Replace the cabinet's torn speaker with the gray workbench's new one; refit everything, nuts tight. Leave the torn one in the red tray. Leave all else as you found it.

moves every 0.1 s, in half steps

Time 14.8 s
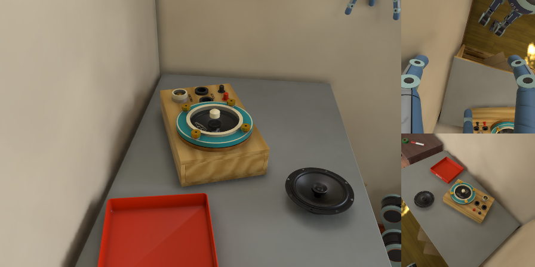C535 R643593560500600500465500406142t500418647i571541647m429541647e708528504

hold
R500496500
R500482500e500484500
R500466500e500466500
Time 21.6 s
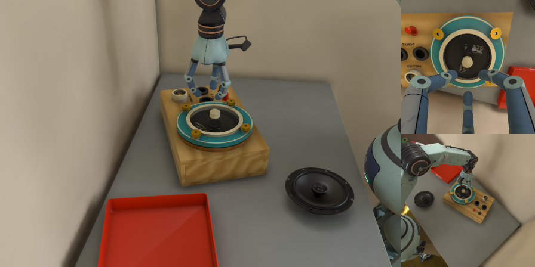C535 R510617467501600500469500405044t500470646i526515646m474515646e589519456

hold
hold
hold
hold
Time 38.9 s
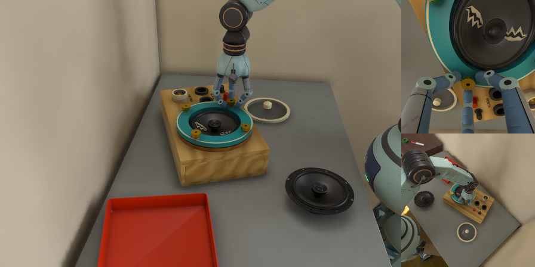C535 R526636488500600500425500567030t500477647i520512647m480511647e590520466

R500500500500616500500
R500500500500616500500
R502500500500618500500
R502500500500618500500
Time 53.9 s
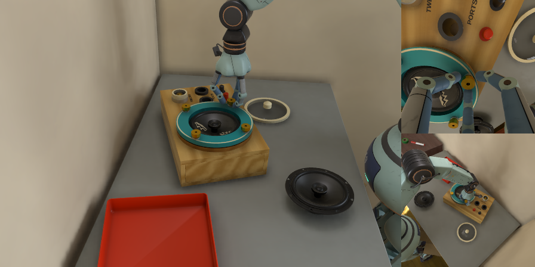C535 R526636488500600500600500492031t500477647i521511647m480512647e590519466

R500500500500522500500
hold
hold
Rt500505500i494497500m505497500
R500500500500496500500
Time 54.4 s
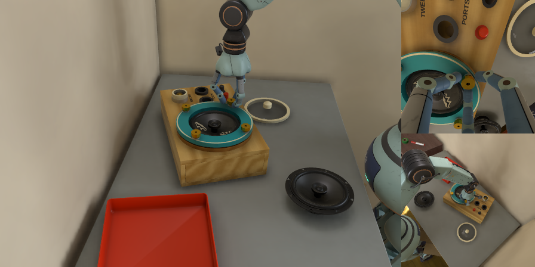C535 R526636488500600500599500488026t500480647i518510647m482510647e590519466

R500500500500492500500t500505500i494497499m505497500
R500500500500482500500t500501500i494497499m505497500
R500500500500444500500t500502499i496498498m503498498
R500500500500404500500t500506497i492495496m508496496
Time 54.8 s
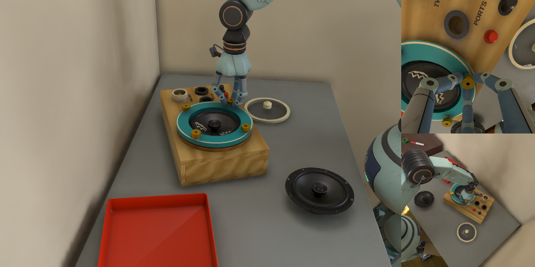C535 R527635488500600500598500519021t500481647i515509647m484508647e590519466

R500500500500386500500t500510495i488492493m513495493
R500500500500384500500t500510496i487492493m514494493
R500500500500384500500
R500500500500382500500t500509496
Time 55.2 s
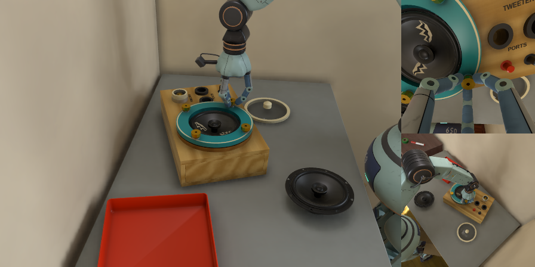C535 R527636488500600500547500588019t500483646i515509647m484508646e590519466

R500500500500382500500i487491493m513495494
R500500500500384500500
R500500500500384500500
R500500500500382500500
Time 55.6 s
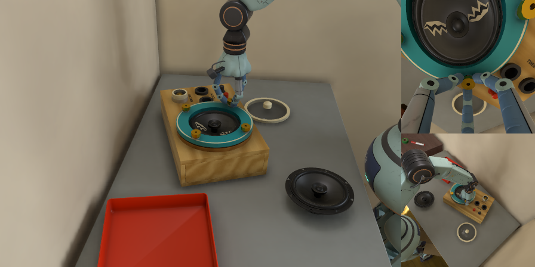C535 R527636488500600500461500592019t500483646i515509647m485508646e590519466

R500500500500384500500
R500500500500382500500
R500500500500382500500
R500500500500382498500
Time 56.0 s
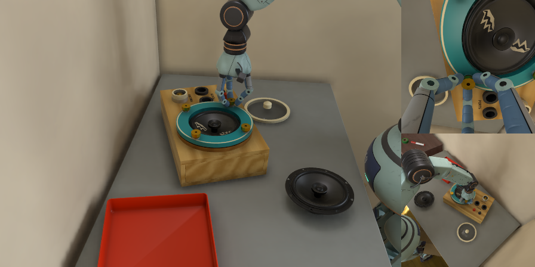C535 R527636488500600500404500527019t500483646i515509647m485508646e591519466

R500500500500382498500i488491493m514496493
R500500498500384500500
R500500498500384500500
R500500498500384500500
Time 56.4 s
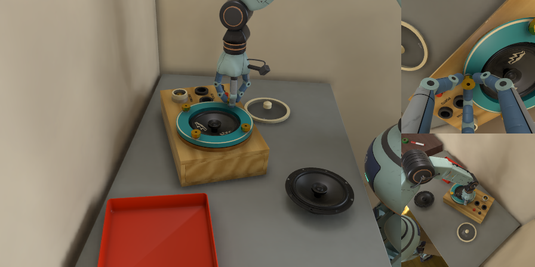C535 R526636488500600500419500441019t500483646i515508647m485508646e590519466

R500500498500384500500
R502500498500384500500
R502500500500382500500
R502500500500384500500
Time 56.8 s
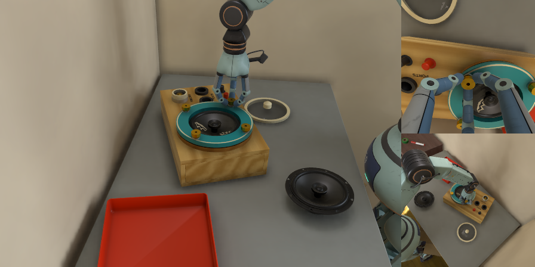C535 R526636488500600500494500400019t500483646i515508647m485508646e590519466

R502500498500382500500
R502498500502384500500
R502496500502382500500
R500496500500390500500
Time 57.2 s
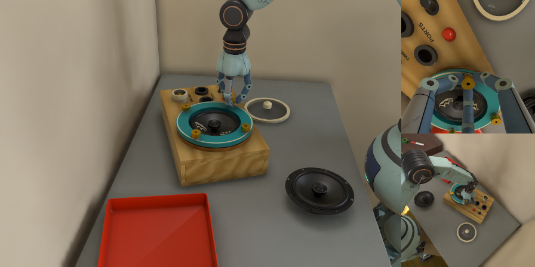C535 R527635488500600500574500432019t500482646i516508647m486508646e591519466

R500498500500434500500
R500500500500478500500m511495495
R500500500500496500500
hold
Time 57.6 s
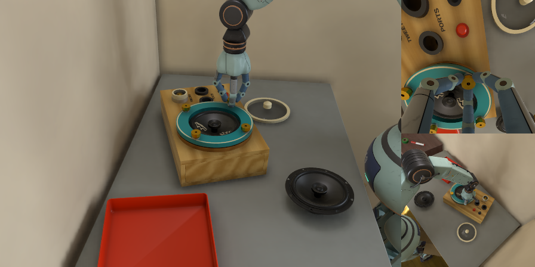C535 R526635488500600500585500448019t500482646i516508647m486509646e591519466

R500498500
R500490500
R504480500500506500500
R516474504500528500500
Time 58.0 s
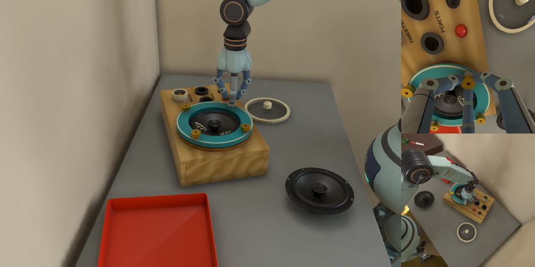C535 R527632488500600500583500444019t500482646i516508647m486509646e592518466

R530474507500552500500i486493493
R542480509500568500500
R554486511500576500500
R556492511500578500500
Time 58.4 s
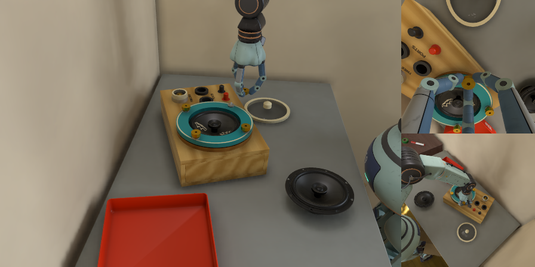C535 R537628490499600500543501410019t500483646i516508647m486509646e599513465

R556496513500578498500
R556502513500576498500
R554512511500578500500
R550526509500578500500
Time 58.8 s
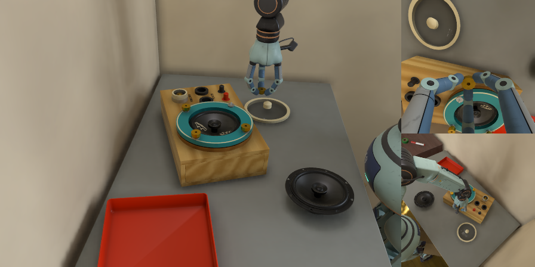C535 R550630493499600500485500401019t500483646i516508647m486509646e606509465

R544538509500578498500
R536544507500578498500
R532546507500578500500
R532548507500576500500
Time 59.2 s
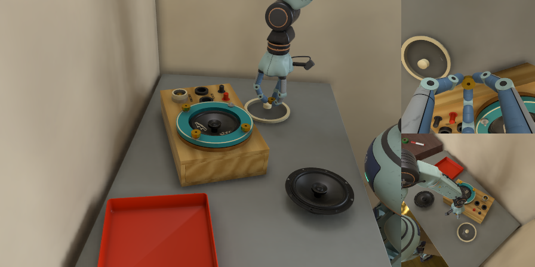C535 R558640495500600500432500427019t500483646i516508647m486509646e606510467

R532550505500578500500
R526550505500578500500
R520554503500578500500
R514556502500578500500
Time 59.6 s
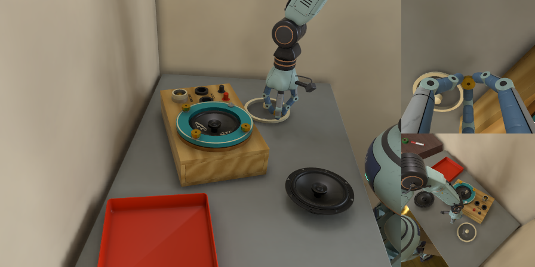C535 R563652495500600500403500477019t500483646i516508647m486509646e601514472

R508556502500576500500
R504554502500574500500
R504550500500566500500
R502538500500540500500
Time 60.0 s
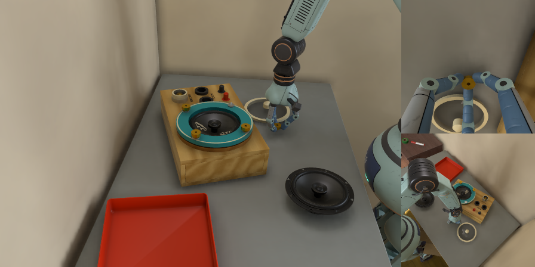C535 R564663496500600500404500528019t500483646i516508647m486509646e593521477

R500526500
R500512500
hold
Ri485493492m511494495
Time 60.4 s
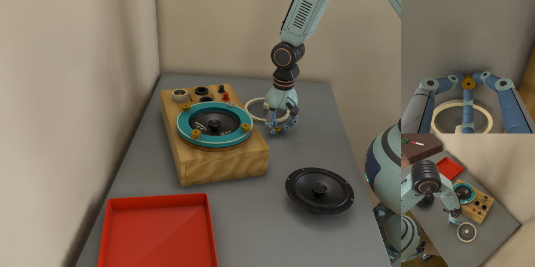C535 R564666496500600500405500530019t500483646i516508647m486509646e591523478

hold
R500500500
R500504500
R500508500
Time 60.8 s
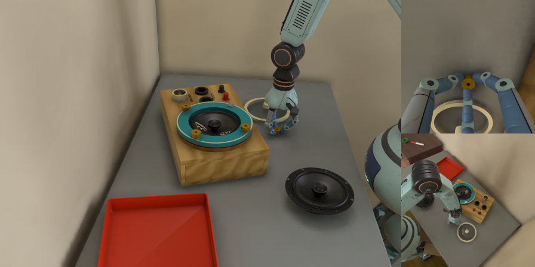C535 R564666496500600500405500530019t500483646i515509647m485508646e591523478

R500508500
R500500500
Ri487492493m512496494
hold
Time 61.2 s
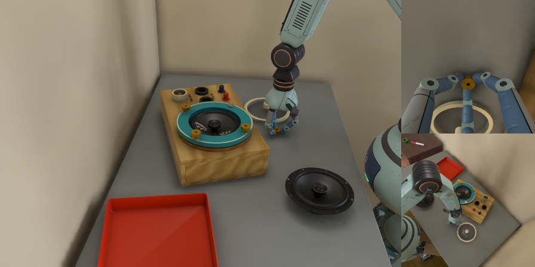C535 R564667496500600500405500530019t500483646i515509646m485508646e591524478

hold
hold
hold
Rm512496495
R500500500500502500500t500504498i494496497m506498498
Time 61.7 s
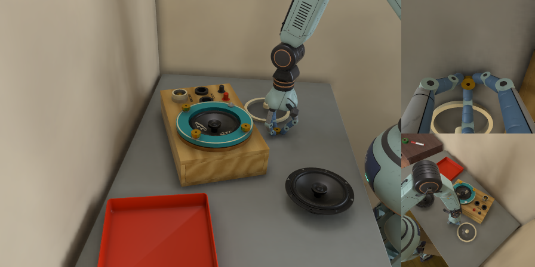C535 R564667496500600500405500530019t500483646i515509646m485508646e591524478

Rt500499500i501500500m499500500
Rt500498500i502501500m498501500
R500498500500504500500t500496500i503502500m496502500
R500482500500514500500t500495500i505503500m495503500
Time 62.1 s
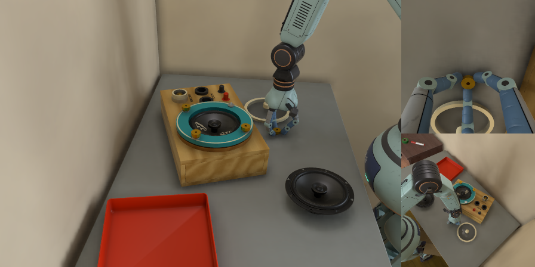C535 R564666496500600500406500533025t500479646i518510647m482509646e591524478

R498462500500528500500m496503500
R494434498500552500500m498502500
R486410496500574500500
R470396495500588500500
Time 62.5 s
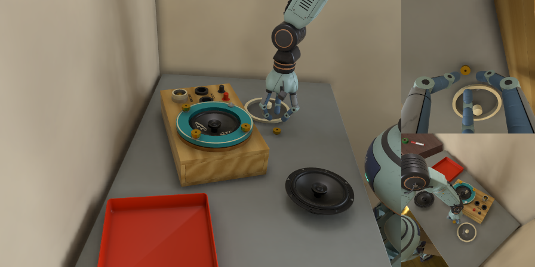C535 R562650495500600500429500571033t500476646i521512647m479512647e599515473

R454394491500596500500
R436402486500598498500
R420416484498598498500
R403442480498598500500
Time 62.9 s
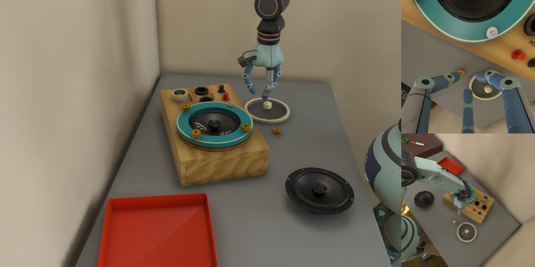C535 R546629492500600500496500600033t500476646i521512647m479512647e606509465

R389466479500598500500
R383486477500598500500
R379498475500598502500
R379506473500598502500
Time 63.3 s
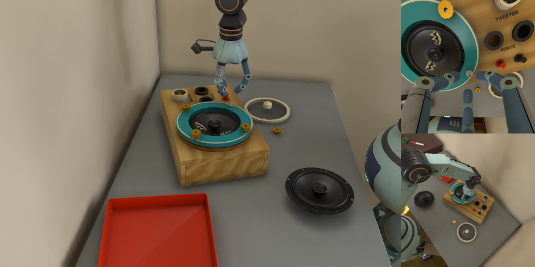C535 R521626487501600500565500576033t500476646i521512647m479512647e593517464

R383512475500598502500
R391518477500592502500
R403520480500580502500
R428516486500560502500
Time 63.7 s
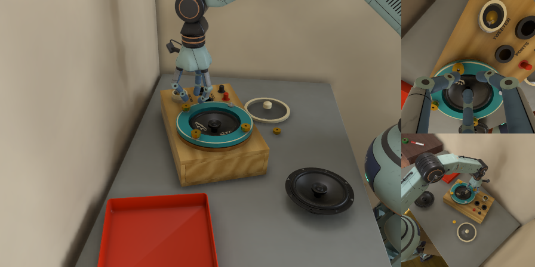C535 R498629482501600500598499522033t500476646i521512647m479512647e577532464

R456512491500538502500
R480506495500520502500
hold
hold
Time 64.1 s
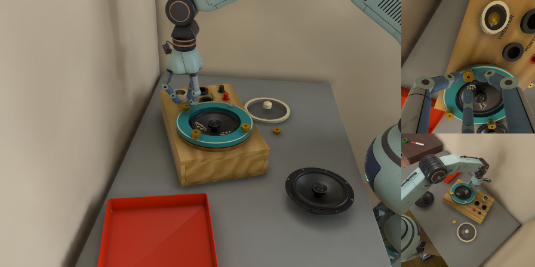C535 R494630481500600500600500509033t500476646i521512647m479512647e573537464

R502514500500504500500
R502528500500510500500
R502530498500512500500
R502526498500512500500
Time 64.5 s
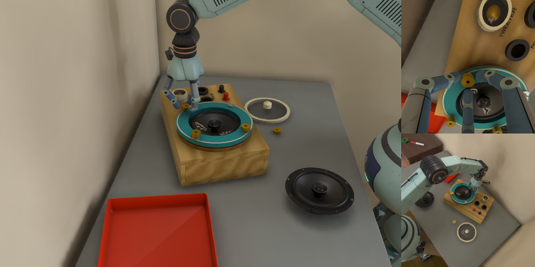C535 R494635481500600500600500501033t500476646i521512647m479512647e572538464

R500516500
hold
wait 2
Rt500504500i495498500m504498500
R500500500500498500500
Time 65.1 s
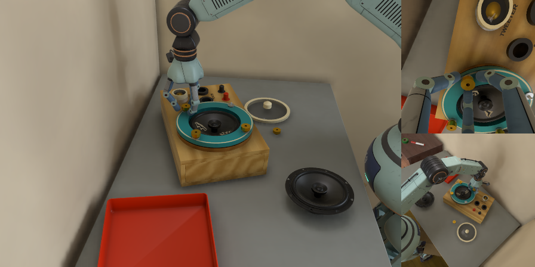C535 R494637481500600500600500500031t500477646i521512647m480512647e571539464

R500500500500492500500t500504500i495497500m504498500
R500500500500482500500t500504500i495497500m504498500
R500500500500444500500t500504500i498498500m504498500
R500500500500404500500t500499500i500499499m504498500
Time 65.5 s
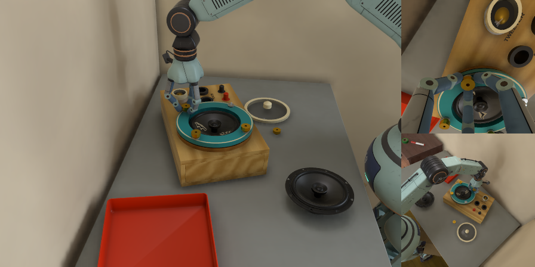C535 R494637481500600500598500521022t500481647i516510648m484509647e571539464

R500500498500388500500t500501500i498498499m501499500
R500500498500382500500t500506497i491494495m507496496
R500500500500384500500t500512495i485491492m513493492
R500500500500382500500t500513494i481488490m517491490
